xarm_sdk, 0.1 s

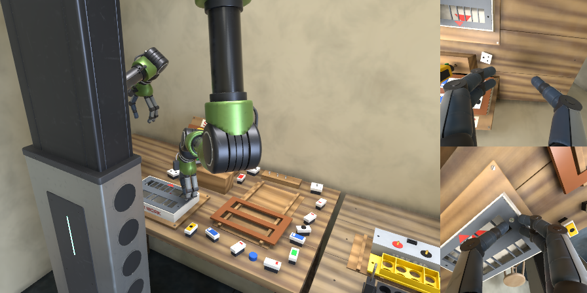R 246 -27 64, -2 -3 -100, -53 -85 3, 16, tips 0 -17 146, 12 16 146, -12 16 147. L 374 268 251, 0 0 -100, 0 100 0, 60, tips 0 39 146, 12 -38 147, -12 -38 147. Base. Camera -527 -574 676, 80 44 -41, 49 -87 3
right.set_servo_cartesian([246.3, -27.4, 64.2, 178.1, 0.1, -32.1])
right.set_gripper_position(105)
right.move_thumb(0.0, -16.7, 145.8)
right.move_index(11.5, 16.1, 146.4)
right.move_middle(-11.5, 15.8, 146.8)
left.set_servo_cartesian([373.7, 268.3, 250.9, 179.8, 0.0, -179.8])
left.set_gripper_position(401)
left.move_thumb(0.0, 38.9, 145.7)
left.move_index(11.5, -37.7, 146.8)
left.move_middle(-11.5, -37.7, 146.8)
base.move(0.0, 0.0, 0.0)

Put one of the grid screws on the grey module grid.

right.set_gripper_position(39)
right.move_thumb(0.0, -10.7, 145.8)
right.move_index(11.5, 12.1, 146.4)
right.move_middle(-11.5, 10.8, 146.8)
left.set_servo_cartesian([373.5, 268.3, 250.9, 179.8, -0.1, -179.8])
left.set_gripper_position(405)
left.move_thumb(0.0, 38.9, 146.1)
left.move_index(11.5, -38.1, 146.9)
left.move_middle(-11.5, -38.1, 146.9)
base.move(0.2, 0.0, 0.0)
